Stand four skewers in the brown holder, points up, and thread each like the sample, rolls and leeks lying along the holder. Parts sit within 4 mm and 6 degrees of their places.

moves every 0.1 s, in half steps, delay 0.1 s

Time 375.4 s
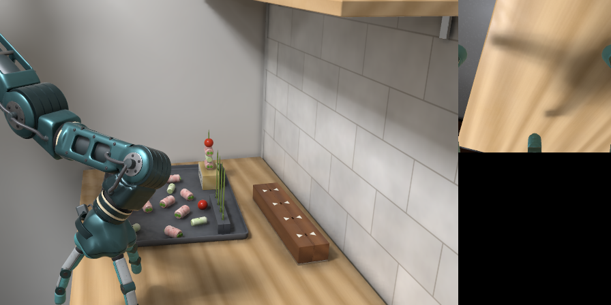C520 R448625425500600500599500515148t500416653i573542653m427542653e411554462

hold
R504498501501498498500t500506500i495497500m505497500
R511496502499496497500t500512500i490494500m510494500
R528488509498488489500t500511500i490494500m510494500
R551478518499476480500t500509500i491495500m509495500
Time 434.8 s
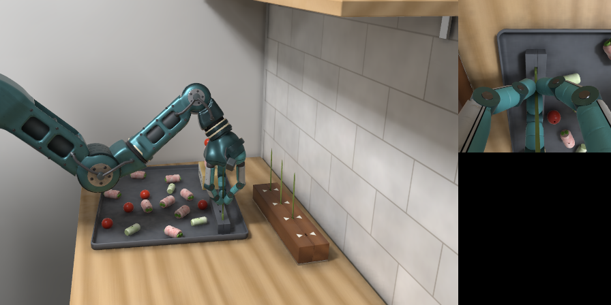C520 R496619508499600500407499536001t500493653i509505653m492505653e428594492

Rt500504498i496498497m505497497
Rt500507496i492495494m509495494
Rt500507496i491495494
Rm509495494
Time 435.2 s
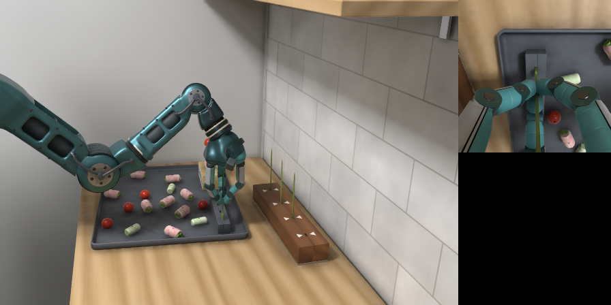C520 R496619508499600500407499536000t500494653i508505653m493504653e428594492

hold
hold
R500492500
R500480500
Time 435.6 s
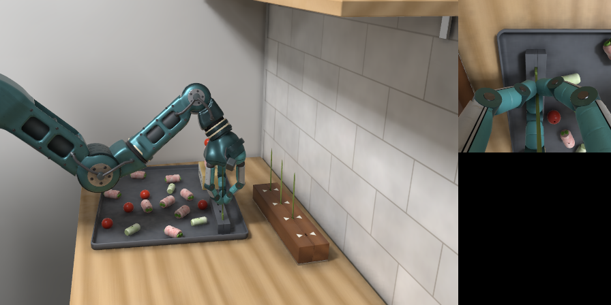C520 R496619508499600500407499536000t500495652i508505652m493504653e428594492

R500460500
R500442500
R502432501
R500434500
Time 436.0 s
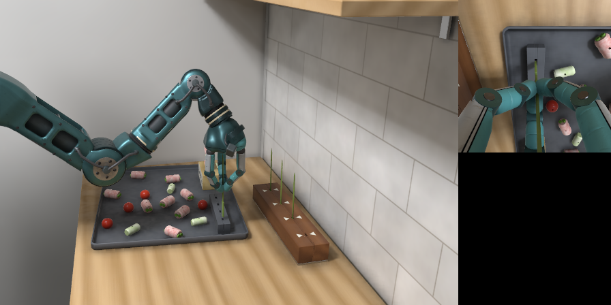C520 R496609508500600500407500536000t500495652i508505652m493504652e430591493

R500452500
R500472500
R500488500
hold
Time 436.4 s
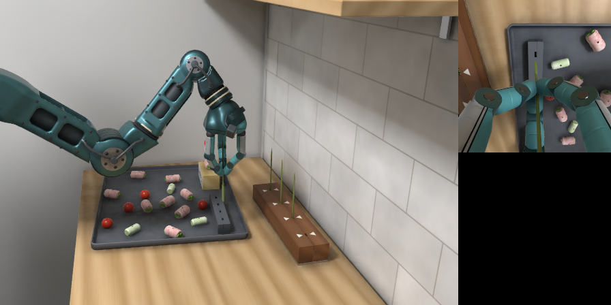C520 R496600508499600500407499536000t500495652i508505652m493504652e434587495

hold
hold
R505500496
R514500490501500498500
R535500477506498494500
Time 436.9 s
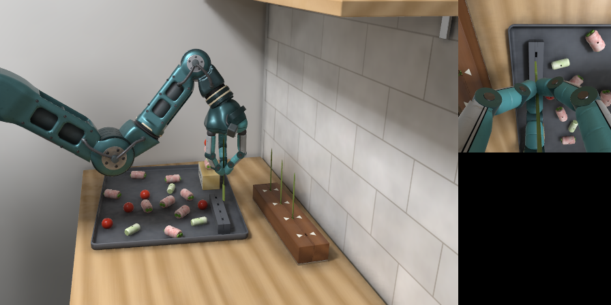C520 R497600507499600500407499536000t500495652i508505652m493504652e435586495

R555500462510496492500
R579500444514494490500m509496495
R594500433516492487500i491495495m509496495
R603500427518490483500m509496495
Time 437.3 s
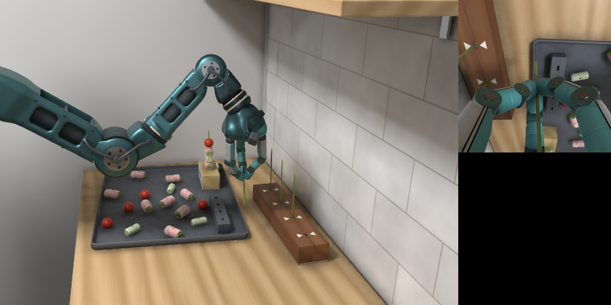C520 R511600498505600508405502533000t500495652i508505652m493504653e439584488

R603500427518492483500m509496495
R596500432517492485500m509496495
R586500440516494487500m509496495
R564500456512496489500m509497495
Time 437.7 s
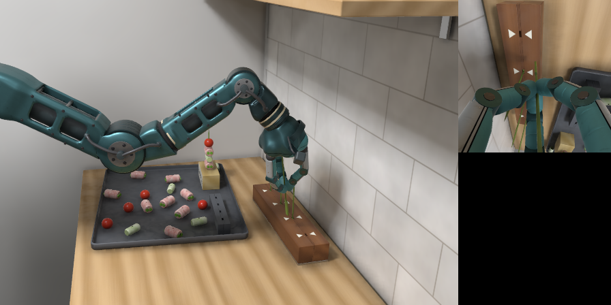C520 R532600484513597521404507527000t500495652i508505652m493504653e447576475

R540502474508498491500m509497495
R518516488t500505497m509497495
R505532496i490495494m510497495
R500536500499500497500i490495494m510497495
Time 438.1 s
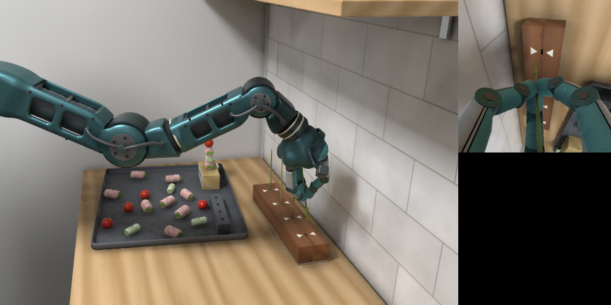C520 R539603479517595526404510526000t500495652i508505652m493504652e450570469

R500530500i490495494m510497495
R500516500i491496495m510497495
R500506500i491496495m510497495
Ri491496495m510497495
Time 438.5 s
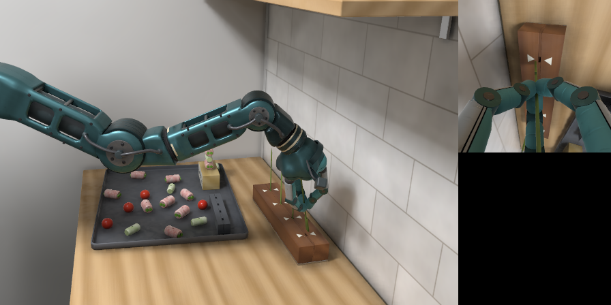C520 R540608479518595526404511526000t500495652i508504652m493504653e449573469

Ri491496495m510497495
Ri491496495m510497495
R498504499502502501500i491496495m510497495
R498506496503504502500i491496495m510497495
R496506495503504502500i491496495m510497495
R496504495i491496495m510497495
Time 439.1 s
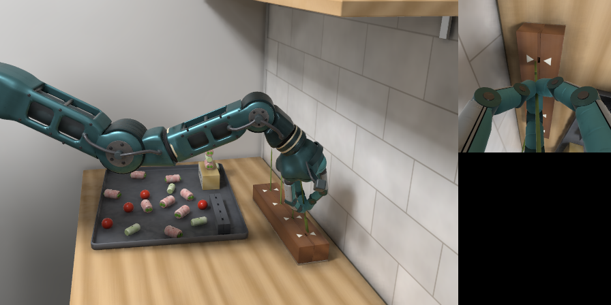C520 R539609479518595527404510528000t500495652i508504652m493504653e448573469

R496504495i491496495m510497495
R498502496i491496495m510497495
R498502496i491496495m510497495
R498504496i491496495m510497495
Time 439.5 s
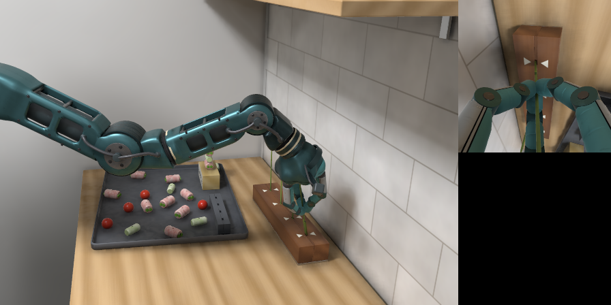C520 R539609478518594528405510528000t500495652i508504652m493504653e448574468

Ri491496495m510497495
R499502497i491496495m510497495
R498502499i491496495m510497495
R500502500i491496495m510497495
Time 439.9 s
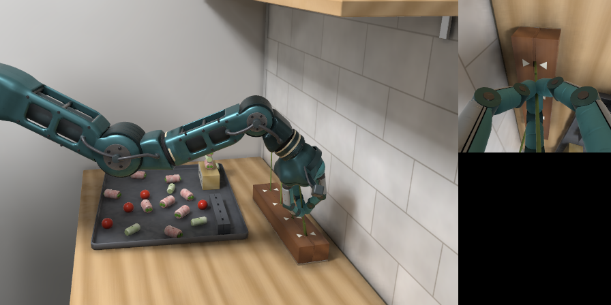C520 R538610477518594528405510528000t500495652i508504652m493504653e448575468

R500502500i491496495m510497495
Ri491496495m510497495
Ri491496495m510497495
Ri491496495m510497495
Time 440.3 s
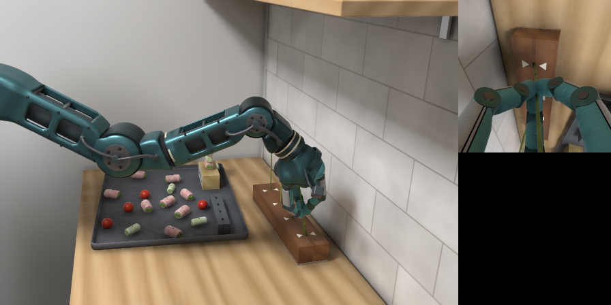C520 R538610477518594528405510528000t500495652i508504652m493504653e448575468

Ri491496495m510497495
R504498505494502501500i491496495m510497495
R507498512491502503500i491496495m510497495
R510498517485502504500i491496495m510497495
R512498518482504505500i491496495m510497495
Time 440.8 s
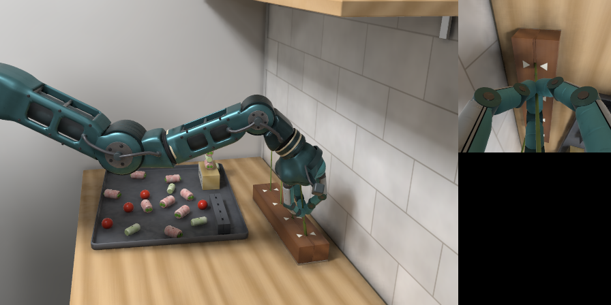C520 R539610478517596524405509529000t500495652i508504652m493504653e448573469

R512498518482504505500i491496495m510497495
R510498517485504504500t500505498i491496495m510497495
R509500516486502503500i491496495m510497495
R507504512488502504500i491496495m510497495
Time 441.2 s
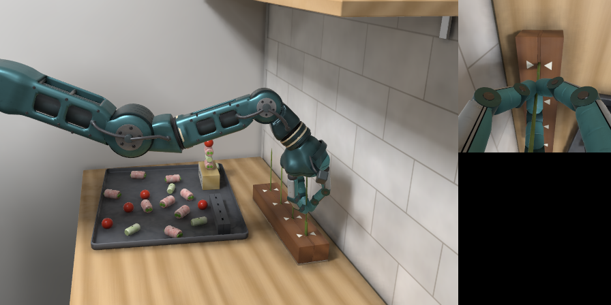C520 R541610481514598512405509530000t500494652i508504652m493504653e452566475

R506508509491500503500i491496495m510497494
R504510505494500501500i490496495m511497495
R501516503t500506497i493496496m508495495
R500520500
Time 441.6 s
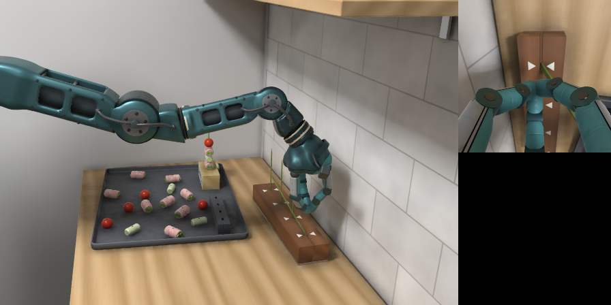C520 R542612483512599505405509530000t500495652i507504652m494504652e453562478

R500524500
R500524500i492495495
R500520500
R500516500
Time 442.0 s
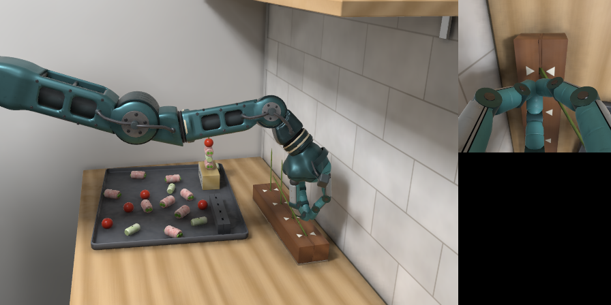C520 R542616483512599505405509530000t500495653i507504652m493504653e453562478

R500510500t500504498i496498498m505497497
R500506500t500503498
Rt500500499i498499499m502499498
Rt500495499i502501499m498501499
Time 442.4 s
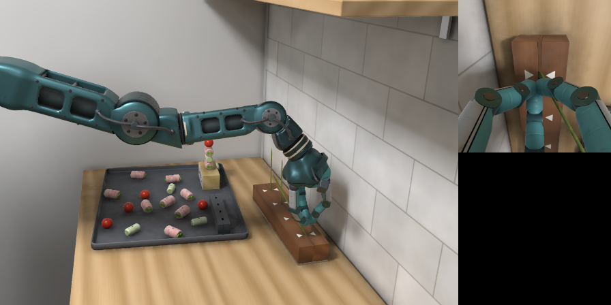C520 R542619483512599505405510530000t500494653i508504652m492504653e453562478

Rt500492500i505503500m495503500
Rm495503500
hold
Rt500499500m499501500
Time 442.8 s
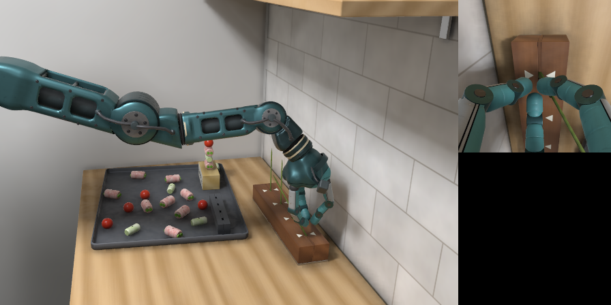C520 R542619483512599505405510530009t500487653i511507652m489506652e453562478

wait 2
R500498500t500494500i504503500m495503500
R500494500t500491500i507504500m492504500
R500486500i507504500
R500482500
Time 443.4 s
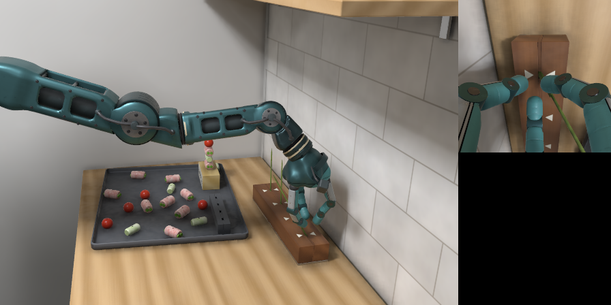C520 R543618483512599505405510530020t500481653i516509652m484509652e453562478

R497478501498500499500
R494478501498500496500
R492480502498502492500
R487482501498502489500
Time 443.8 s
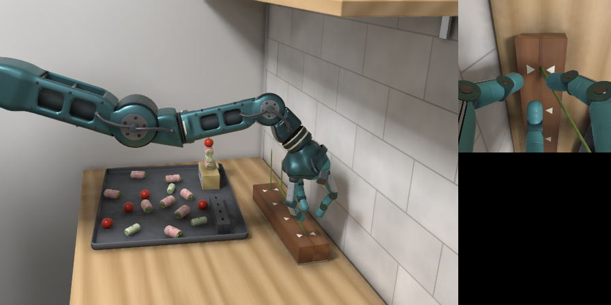C520 R542614483513599504405511530029t500477653i520512652m480512652e452564479

R483486503497502486500
R479492503497502486500
R477498502497502483500
R477502502497502483500
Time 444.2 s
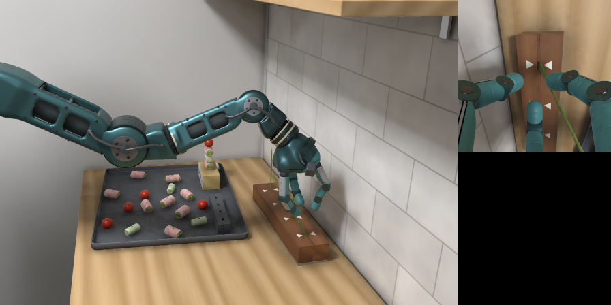C520 R539611483523597502407521531029t500477653i520512652m480512652e446576479

R476504503497502483500
R479504503497502483500
R484504502496502488500
R490500500497500493500
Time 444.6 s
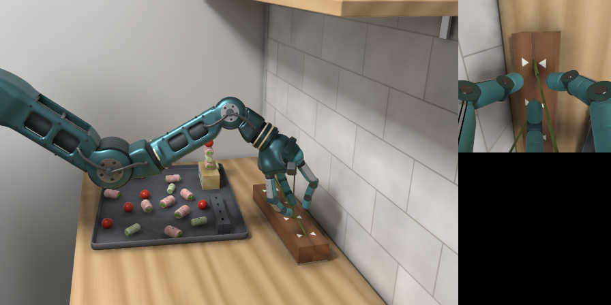C520 R534611484535594500411534532030t500477653i520512652m480512652e438588480

R497500501499500497500
hold
hold
hold
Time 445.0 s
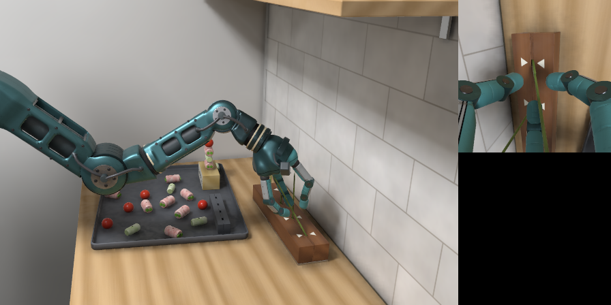C520 R533611484538592499413537532030t500477653i520512652m480512652e436590480

R496500502499500497500
R495502504498502496500t500503500i498499500m502499500
R494502506496502492500t500505500i496498500m504498500
R496502507495502489500t500505500
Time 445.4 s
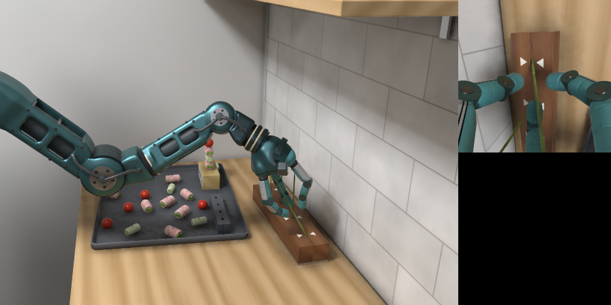C520 R533612484540591497414539532027t500478653i520511652m481511652e435591481

R497504505496504492500t500505500i496498500m504498500
R498502503496504495500t500502499i498499499m502499499
R499500502498500496500t500505498i494497497m506497497
Rt500501500i499500500m501500500
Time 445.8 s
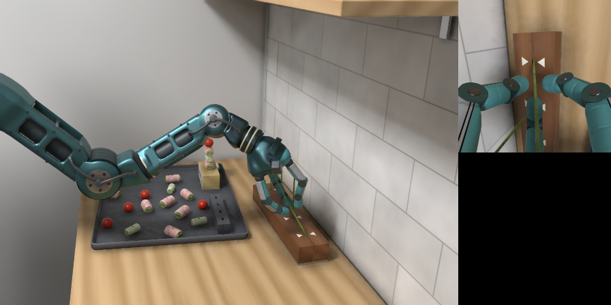C520 R532612485545589494417545533018t500484652i515509652m485509652e432593482

Rt500503499i496498499m504498499
Rt500505498i494497498m506497498
Rt500499501i500500501m500500501
R499500502t500500501i500500501m500500501
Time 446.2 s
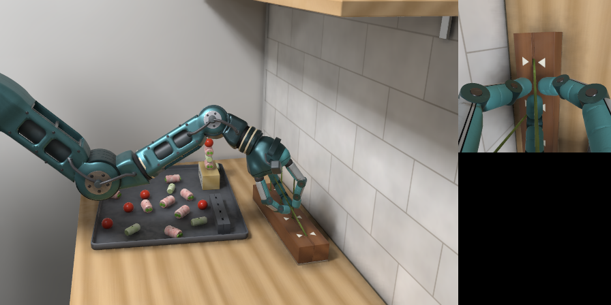C520 R532612485546589494417545532007t500488651i510506650m490506650e431594482

Rt500499502i502501502m498501502
R499500502t500504501i498499501m502499501
Ri497498501m503498501
Rt500505500i496498500m504498500
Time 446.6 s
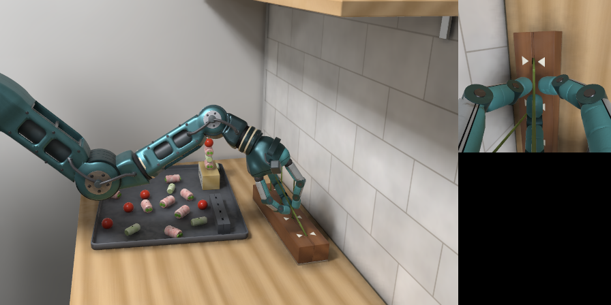C520 R532612485546589494417545532008t500489653i511507652m489507652e431594482

Rt500506500i495497500m505497500
Ri495497500m505497500
Rt500501500i495497500m502499500
Rt500503497i496498497m504498497
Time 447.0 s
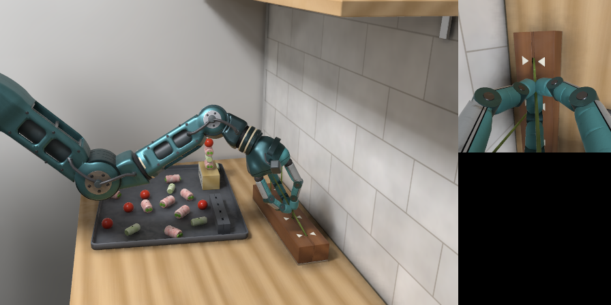C520 R532612485546589494417545532000t500493654i508504654m492505654e431594482

R500502500t500507495i493496494m508495494
Rt500508496i492496494m510494494
Rm509495495
hold
R503498499501500503500
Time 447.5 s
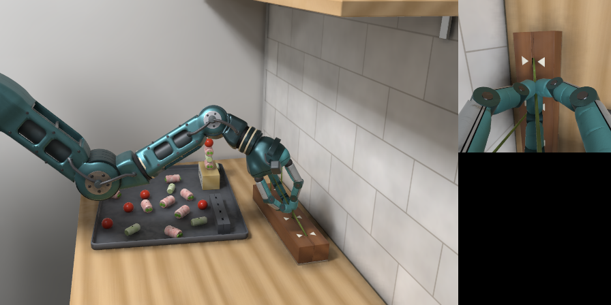C520 R532612485546589494417545532000t500494652i507504652m493504652e431594482

R506496499
R507496497503500507500
R509494497502498511500
R515492496503498514500
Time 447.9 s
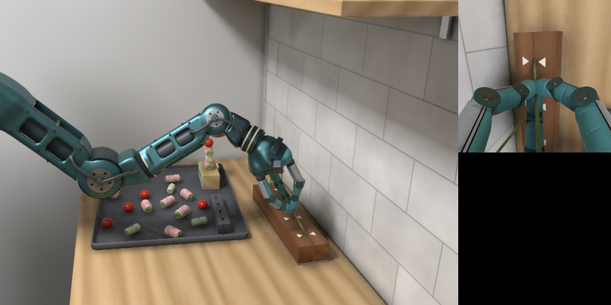C520 R533612485543590495416543533000t500494652i507504652m493504652e433592482

R518492495504498515500
R518492495506498516500
R518494495505498518500
R518494495505498518500
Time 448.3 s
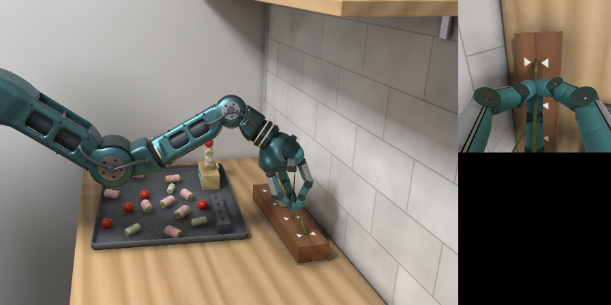C520 R536610484533594498411532532000t500494652i507504652m493504652e440585481

R518496495504496515500
R518496495504496515500
R517498497505498513500
R514498497504498512500
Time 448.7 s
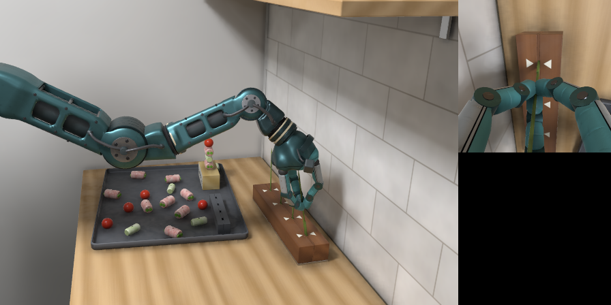C520 R539610483521598502407519531000t500494652i507504652m493504652e448574480

R509500497503498509500
R509498497501500506500
R507500497501500506500
R503502499
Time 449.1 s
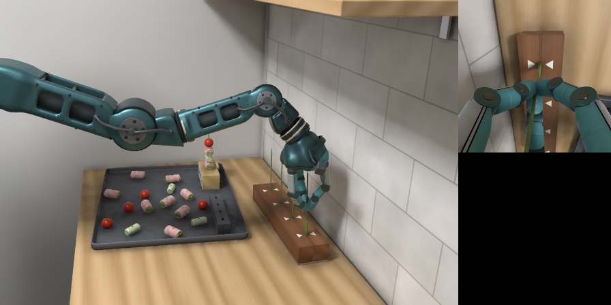C520 R542610483513599504406512531000t500494652i507504652m493504652e452564479

R503504499
R502508501
R502506501
R500504500
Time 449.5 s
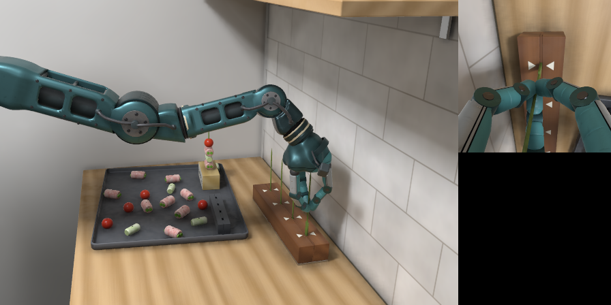C520 R542610483512599504405510531000t500494652i507504652m493504652e453562478

hold
hold
R500504500
R500508500
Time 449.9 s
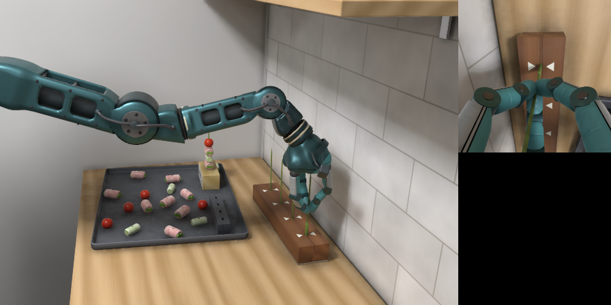C520 R542611483512599504405510531000t500494652i507504652m493504652e453562478

R500512500
R500516500
R500520500
R500520500
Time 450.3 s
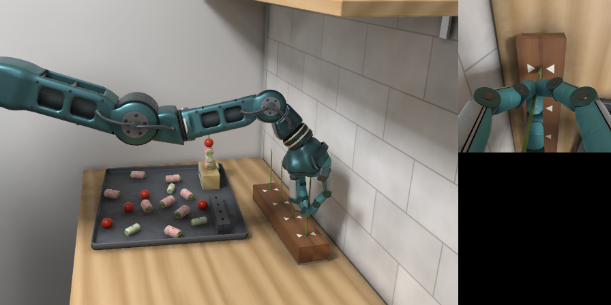C520 R542613483512599504405510531000t500494652i507504652m493504652e453562478

R500516500
R499514502
R500510500
R500508500t500504498i494497497m507496496
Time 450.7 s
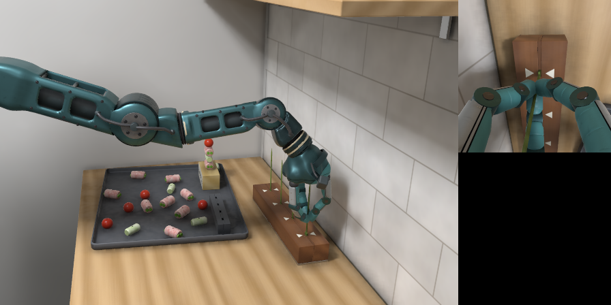C520 R542617483512599505405510531000t500494652i507504652m493504652e453563478

Rt500501499i498499499m502499499
Rt500499500i501500500m499500500
Rt500499500i501501500m499501500
Rt500498500i502501500m498501500
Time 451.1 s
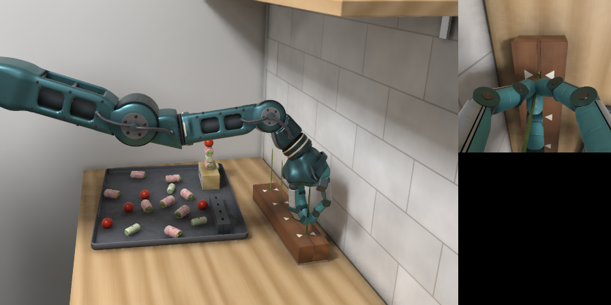C520 R542618483512599504405510531001t500493653i508505653m492505653e453563478

Rt500498500i502501500m498501500
Rt500494500i504503500m496502500
Ri503502500
Rm498501500
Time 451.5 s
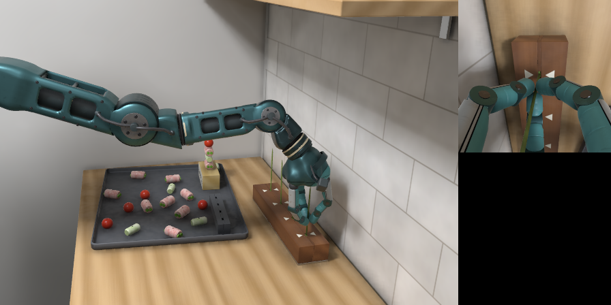C520 R542618483512599504405510531006t500490653i510506652m490506653e453563478

hold
hold
hold
R500490500t500495500i504503500m496502500
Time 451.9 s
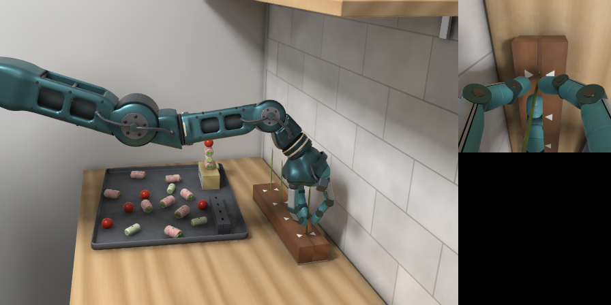C520 R542618483512599504405510531011t500486653i512507652m488507653e453563478

R500474500t500489500i509505500m491505500
R500446500t500485500i513508500m487508500
R499420502t500488500i511507500m488507500
R498408503
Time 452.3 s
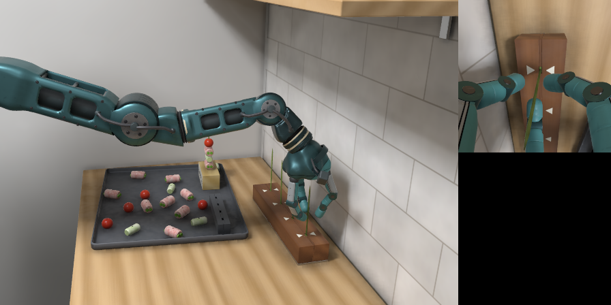C520 R542612483512599504405510531029t500476653i519511652m481511653e453562478

R493410507502498501500
R475436522502494501500
R453464541503490499500
R429488563504486501500
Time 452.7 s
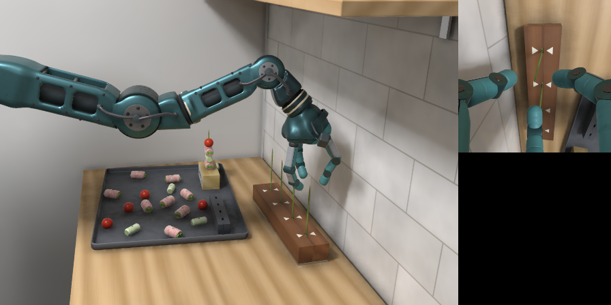C520 R540595485512599506405510529045t500469653i526515652m473516653e454560479

R412498580506484499500
R402502588507482500500
R398502590507480500500
R397502592507480500500
